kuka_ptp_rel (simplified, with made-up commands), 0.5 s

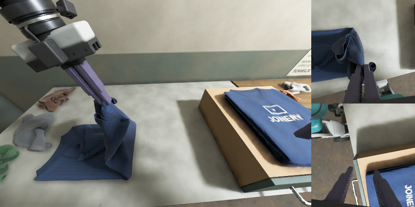R joints 167 77 -124 130 -49 112 -18, 244 -320 1087, -1 0 -100, 96 -27 0, 49. L joints 129 49 -98 110 128 -88 68, 375 146 1096, 2 -26 -97, 8 -96 26, 6. Torso joints 316. Base. Head 0 43. Camera 153 0 1290, 73 0 -68, 0 -100 0

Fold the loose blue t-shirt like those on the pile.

R: PTP_REL {A1 0.66, A2 1.10, A3 0.41, A4 0.63, A5 0.06, A6 0.92, A7 0.81}
L: PTP_REL {A1 -2.10, A2 -5.52, A3 1.18, A4 -3.65, A5 -0.12, A6 0.86, A7 -2.54}
L: GRIP(7.2)
SET_base({forward 0.0, left 0.0, turn_left 3.54})
